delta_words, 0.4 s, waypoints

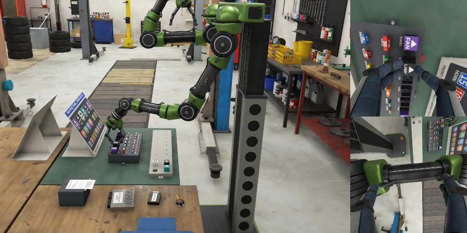R 50 147 2041, 0 100 0, -100 0 -2, 126, tips 0 -75 146, 12 74 147, -12 74 147. L -321 774 1740, -1 100 0, -100 -1 -1, 23, tips 0 20 145, 12 -20 147, -12 -20 147. Base. Camera 1647, 1 33 94, 100 -2 0

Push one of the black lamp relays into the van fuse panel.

R right 1 L right 1 down 21 tipaway 0 close 15t500486495i500513496m500513495 B500500500
